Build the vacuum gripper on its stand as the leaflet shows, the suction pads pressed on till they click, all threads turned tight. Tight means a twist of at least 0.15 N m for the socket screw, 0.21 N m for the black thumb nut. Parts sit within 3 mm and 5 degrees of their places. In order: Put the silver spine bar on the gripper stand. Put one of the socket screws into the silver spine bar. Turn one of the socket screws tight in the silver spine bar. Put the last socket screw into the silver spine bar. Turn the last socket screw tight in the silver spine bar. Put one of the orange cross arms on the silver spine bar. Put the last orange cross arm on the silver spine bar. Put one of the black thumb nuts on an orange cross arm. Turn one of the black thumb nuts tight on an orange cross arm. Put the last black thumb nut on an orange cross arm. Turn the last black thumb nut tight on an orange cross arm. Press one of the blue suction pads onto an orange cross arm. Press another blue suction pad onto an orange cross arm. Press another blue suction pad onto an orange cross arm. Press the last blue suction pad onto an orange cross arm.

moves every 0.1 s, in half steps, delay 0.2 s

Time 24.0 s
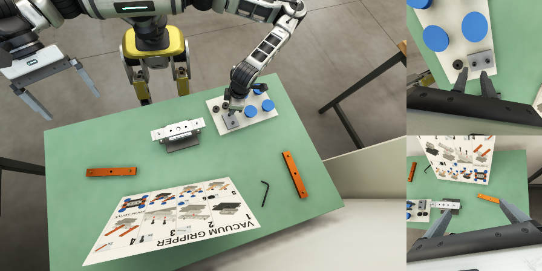C571 R424608305531582451415500447110e349605339 L536672337501600500490500401028e577614396

hold
L498520500
L498540500
L498546500
L500540500
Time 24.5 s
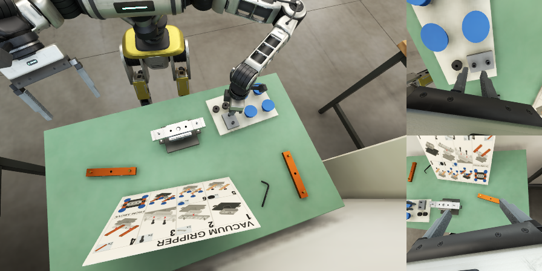C571 R424608305531582451415500447110e349605339 L536674337501600500491500400028e577614395

L500532500
L500524500
L500514502
hold
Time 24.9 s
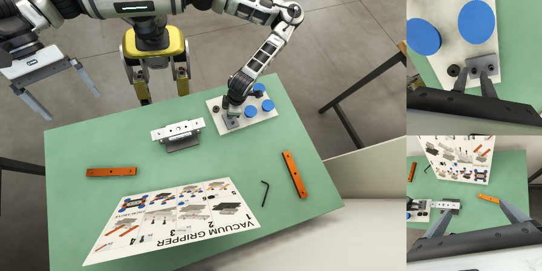C571 R424608305531582451415500447110e349605339 L535683337500600500491500400028e577617395

L500500500
L500500500500500502471
hold
hold
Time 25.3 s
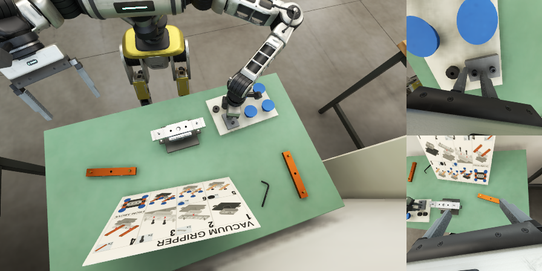C571 R424608305531582451415500447110e349605339 L535685337501600500491500400028e577618395

hold
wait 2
L500480500
L500458500
L496438498500504500500
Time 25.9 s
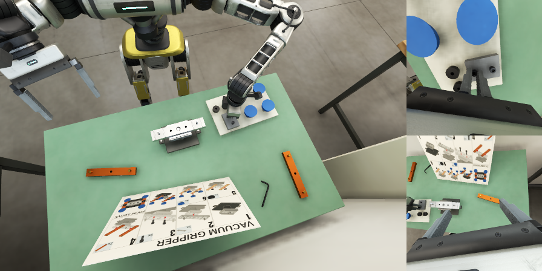C571 R424608305531582451415500447110e349605339 L535685337500600500491500400011e577617395

L492424497500510500500
L481414492500514500500
L465412486500516500500
L446424477500518498500e483486440
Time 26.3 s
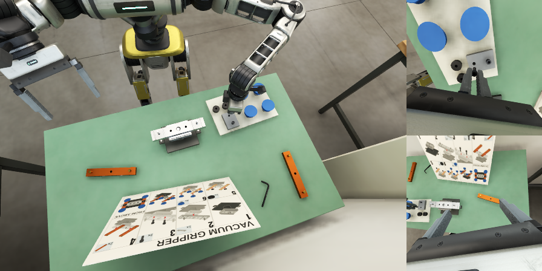C571 R424608305531582451415500447110e349605339 L535672337500600500487500401011e577614395

L429440471500520498500e473490422
L418460466502520500500e464494413
L410480463502520500500
L408492463500522500500
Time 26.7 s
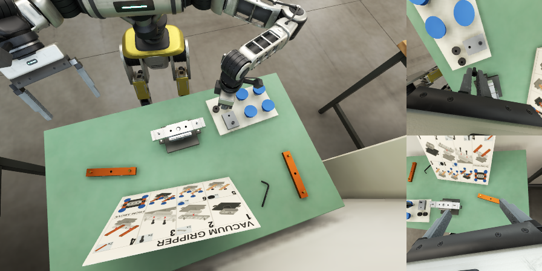C571 R425607305531582451415500447110e349604339 L523655332501600499474500403011e573612383

L406498462498522502500
L406502460498520502500
L406502460500520500500
L406506460500520500500
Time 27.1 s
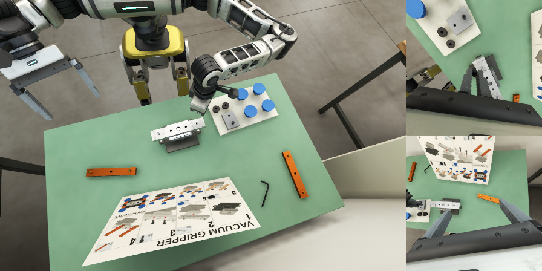C571 R424608305531582451415500447110e350605339 L503652324500600500458500409011e561612364

L410514463498516500500
L425526469498512500500
L444536477498510502500
L471536488
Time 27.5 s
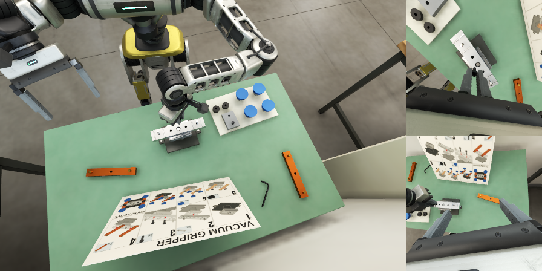C571 R424608305530582451415500447110e349605339 L483654316501600500446501416011e544613349

L492528497
L500516500500500500500
hold
hold
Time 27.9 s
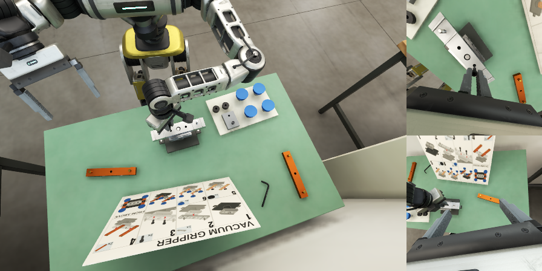C571 R424608305531582451415500447110e349605339 L475660313501600499442500418011e538616346

hold
hold
L502504498
L502508498502500502500
L502510498
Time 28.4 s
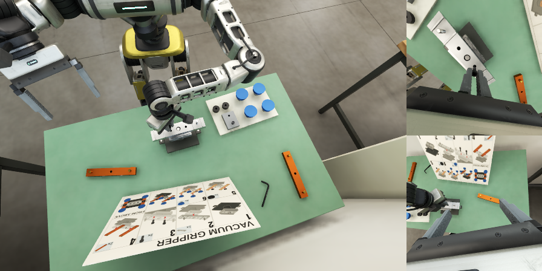C571 R424608305531582451415500447110e349605339 L475662313501600500442500418011e538616346

L500510498
L500510500
L500510502
L500512500
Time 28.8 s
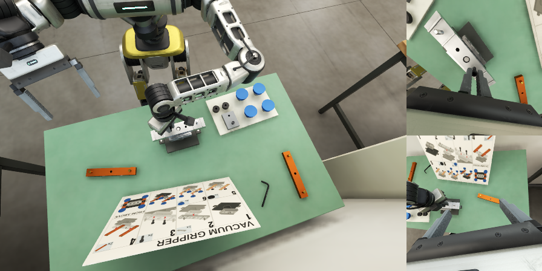C571 R424608305531582451415500447110e349605339 L475664312500600500442500418011e538617346

L500512500
L498510500
L500508500
L500508500
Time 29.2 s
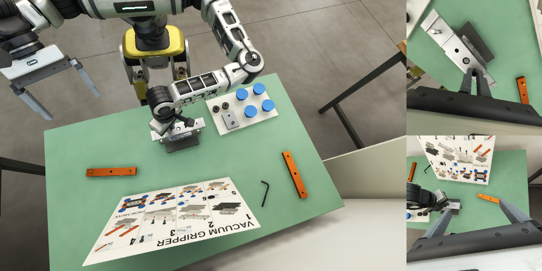C571 R424608305531582451415500447110e349605339 L475666313500600500442500418011e538619347

L500510500
L500510500
L500510500
hold
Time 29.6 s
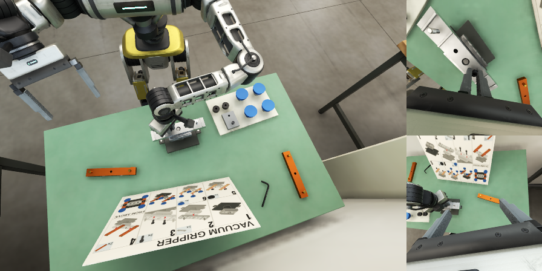C571 R424608305531582451415500447110e349605339 L475668313500600500442500418011e538619347

L500500500
hold
hold
hold
hold
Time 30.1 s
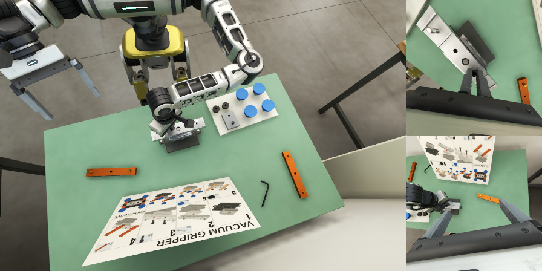C571 R424608305531582451415500447110e349605339 L475668312500600500442500418011e538620347

hold
L502500500500546500500
L502500500500592500500
L502500500500606500500
L500500500498608500500
L500500500498608500500
